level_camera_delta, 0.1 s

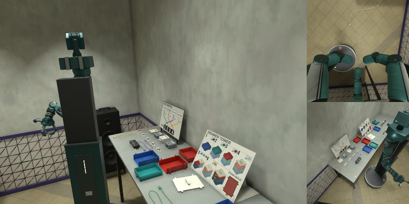R -905 600 1611, -22 97 -2, 13 5 99, 29, tips 0 -23 137, 20 11 136, -20 11 136. Base. Camera 825, -1 23 97, 100 6 0

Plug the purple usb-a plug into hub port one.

R500499497500500500499t500500500i500500500m500500500 B533500499
